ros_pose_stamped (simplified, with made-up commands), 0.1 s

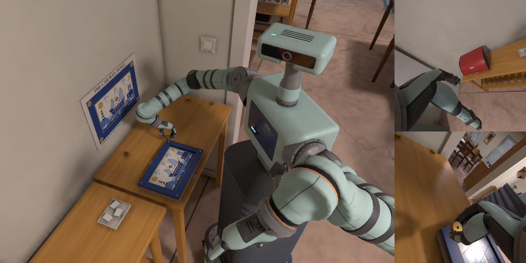R 331 -415 70, 0 -1 -100, -98 18 0, 18, tips 13 23 104, 17 54 105, 3 53 105. L 377 414 575, 0 0 -100, -100 0 0, 81, tips 13 10 103, 18 -89 104, 3 -90 105. Base. Camera 511 601 1092, -23 -68 -70, -95 31 0
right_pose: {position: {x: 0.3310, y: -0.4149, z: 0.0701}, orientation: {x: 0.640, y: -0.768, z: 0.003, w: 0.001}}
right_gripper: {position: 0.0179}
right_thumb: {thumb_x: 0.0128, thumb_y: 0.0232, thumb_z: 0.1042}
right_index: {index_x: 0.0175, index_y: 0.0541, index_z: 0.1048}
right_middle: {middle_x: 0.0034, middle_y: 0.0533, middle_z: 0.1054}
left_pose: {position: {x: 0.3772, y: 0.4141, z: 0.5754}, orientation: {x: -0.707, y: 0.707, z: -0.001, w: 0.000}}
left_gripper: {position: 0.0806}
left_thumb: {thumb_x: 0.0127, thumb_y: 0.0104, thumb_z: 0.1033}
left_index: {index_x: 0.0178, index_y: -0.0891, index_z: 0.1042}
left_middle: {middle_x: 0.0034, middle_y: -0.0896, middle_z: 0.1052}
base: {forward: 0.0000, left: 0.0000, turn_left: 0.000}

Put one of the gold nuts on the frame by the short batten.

right_pose: {position: {x: 0.3313, y: -0.4151, z: 0.0703}, orientation: {x: 0.642, y: -0.767, z: 0.001, w: 0.002}}
right_gripper: {position: 0.0033}
right_thumb: {thumb_x: 0.0118, thumb_y: 0.0312, thumb_z: 0.1027}
right_index: {index_x: 0.0171, index_y: 0.0491, index_z: 0.1032}
right_middle: {middle_x: 0.0037, middle_y: 0.0483, middle_z: 0.1034}
left_pose: {position: {x: 0.3775, y: 0.4141, z: 0.5753}, orientation: {x: -0.707, y: 0.707, z: -0.001, w: 0.000}}
